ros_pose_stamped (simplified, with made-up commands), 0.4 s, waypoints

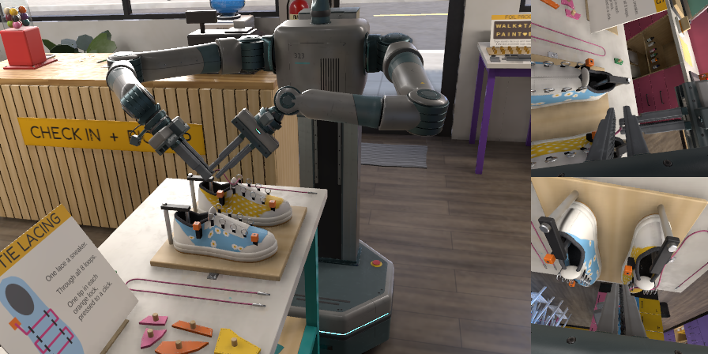R 624 -210 996, -1 66 -75, -100 -1 0, 5. L 646 -174 1019, 34 -70 -63, 1 -67 74, 15. Base. Camera 1765 306 1574, -86 -27 -43, -27 96 -6
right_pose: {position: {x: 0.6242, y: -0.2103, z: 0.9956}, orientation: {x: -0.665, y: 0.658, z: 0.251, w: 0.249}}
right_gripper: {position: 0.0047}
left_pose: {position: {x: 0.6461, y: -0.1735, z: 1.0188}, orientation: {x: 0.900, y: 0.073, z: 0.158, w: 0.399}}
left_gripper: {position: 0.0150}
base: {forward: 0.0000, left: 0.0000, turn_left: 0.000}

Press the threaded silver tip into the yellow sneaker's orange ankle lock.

right_pose: {position: {x: 0.6243, y: -0.2106, z: 0.9955}, orientation: {x: -0.665, y: 0.658, z: 0.251, w: 0.249}}
right_gripper: {position: 0.0000}
left_pose: {position: {x: 0.6269, y: -0.1829, z: 1.0083}, orientation: {x: 0.898, y: 0.073, z: 0.161, w: 0.403}}
base: {forward: 0.0000, left: -0.0001, turn_left: 0.000}
